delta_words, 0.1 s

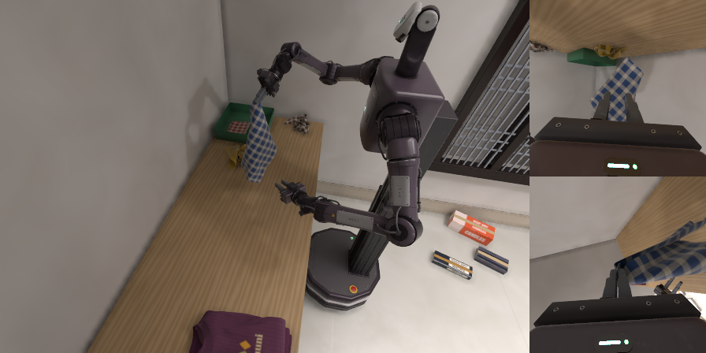R -21 592 1048, -53 49 -69, 37 87 34, 3. L 93 912 870, -53 26 81, -84 0 -55, 25. Base. Camera 1145, 2 70 71, 100 -2 0

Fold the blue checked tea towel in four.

R right 3 up 2 near 10 ccw 9 tipright 1 close 1 L right 0 B500500500
